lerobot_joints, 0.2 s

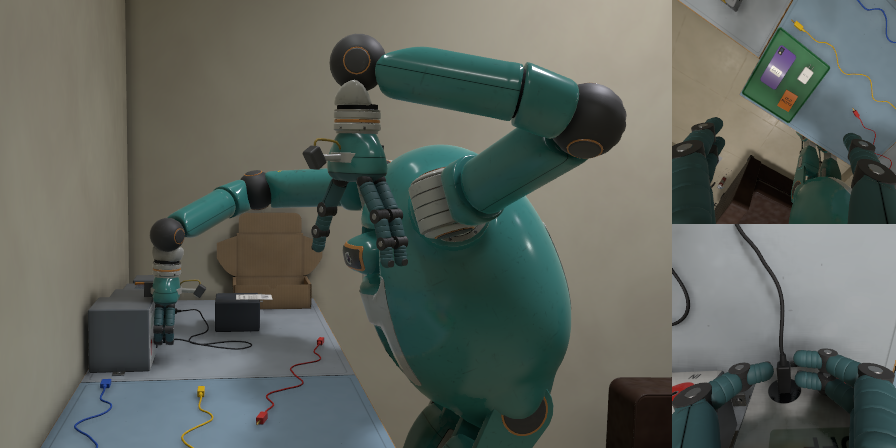R joints 93 59 -82 90 87 -74 -36, 543 -213 795, 2 -1 -100, 3 100 -1, 19, tips 0 -19 129, 12 17 130, -12 18 130. L joints 97 135 -60 120 -59 100 -46, 265 471 1092, 0 0 -100, 50 -87 0, 126, tips 0 75 145, 12 -74 147, -12 -74 147. Torso joints 427. Base. Camera 450 1436 1224, -16 -98 -10, -99 16 1
{"right_j1.pos": 93.4, "right_j2.pos": 59.5, "right_j3.pos": -82.1, "right_j4.pos": 90.2, "right_j5.pos": 86.5, "right_j6.pos": -73.6, "right_j7.pos": -36.3, "right_grip.pos": 15, "right_thumb_x.pos": 0.0, "right_thumb_y.pos": -18.7, "right_thumb_z.pos": 129.4, "right_index_x.pos": 11.5, "right_index_y.pos": 17.1, "right_index_z.pos": 130.2, "right_middle_x.pos": -11.5, "right_middle_y.pos": 17.8, "right_middle_z.pos": 130.5, "left_j1.pos": 97.2, "left_j2.pos": 135.5, "left_j3.pos": -59.5, "left_j4.pos": 119.9, "left_j5.pos": -58.6, "left_j6.pos": 99.9, "left_j7.pos": -45.7, "left_grip.pos": 100, "left_thumb_x.pos": 0.0, "left_thumb_y.pos": 75.1, "left_thumb_z.pos": 145.5, "left_index_x.pos": 11.5, "left_index_y.pos": -74.0, "left_index_z.pos": 146.6, "left_middle_x.pos": -11.5, "left_middle_y.pos": -74.0, "left_middle_z.pos": 146.6, "t1.pos": 427.3, "forward.pos": 0.0, "left.pos": 0.0, "turn_left.pos": 0.0}

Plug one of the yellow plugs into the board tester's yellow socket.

{"right_j1.pos": 93.4, "right_j2.pos": 59.5, "right_j3.pos": -82.1, "right_j4.pos": 90.3, "right_j5.pos": 86.5, "right_j6.pos": -73.6, "right_j7.pos": -36.2, "right_grip.pos": 18, "right_thumb_x.pos": 0.0, "right_thumb_y.pos": -20.4, "right_thumb_z.pos": 129.5, "right_index_x.pos": 11.5, "right_index_y.pos": 19.7, "right_index_z.pos": 130.5, "right_middle_x.pos": -11.5, "right_middle_y.pos": 19.2, "right_middle_z.pos": 130.1, "left_j1.pos": 97.2, "left_j2.pos": 135.5, "left_j3.pos": -59.5, "left_j4.pos": 119.9, "left_j5.pos": -58.6, "left_j6.pos": 99.9, "left_j7.pos": -45.7, "left_grip.pos": 100, "left_thumb_x.pos": 0.0, "left_thumb_y.pos": 75.1, "left_thumb_z.pos": 145.4, "left_index_x.pos": 11.5, "left_index_y.pos": -74.0, "left_index_z.pos": 146.6, "left_middle_x.pos": -11.5, "left_middle_y.pos": -74.0, "left_middle_z.pos": 146.6, "t1.pos": 427.2, "forward.pos": 0.1, "left.pos": 0.0, "turn_left.pos": 0.0}
